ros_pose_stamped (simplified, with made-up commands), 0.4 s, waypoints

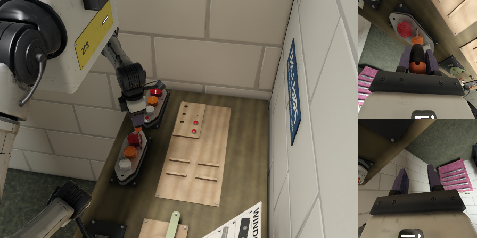R -4 -206 116, -38 23 -90, -51 -86 0, 44. L 105 136 197, 0 0 -100, 55 -84 0, 31. Camera 423 -656 1010, -15 70 -70, 98 20 -1
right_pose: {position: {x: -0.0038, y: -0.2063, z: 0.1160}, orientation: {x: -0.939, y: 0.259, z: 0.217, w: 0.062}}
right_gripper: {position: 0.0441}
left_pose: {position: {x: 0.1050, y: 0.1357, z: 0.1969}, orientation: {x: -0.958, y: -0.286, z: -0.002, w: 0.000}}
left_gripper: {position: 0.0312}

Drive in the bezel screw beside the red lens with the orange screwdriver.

right_pose: {position: {x: -0.0039, y: -0.2072, z: 0.1162}, orientation: {x: -0.939, y: 0.259, z: 0.217, w: 0.061}}
left_pose: {position: {x: 0.1052, y: 0.1354, z: 0.1950}, orientation: {x: -0.987, y: 0.158, z: -0.001, w: -0.002}}
left_gripper: {position: 0.0005}
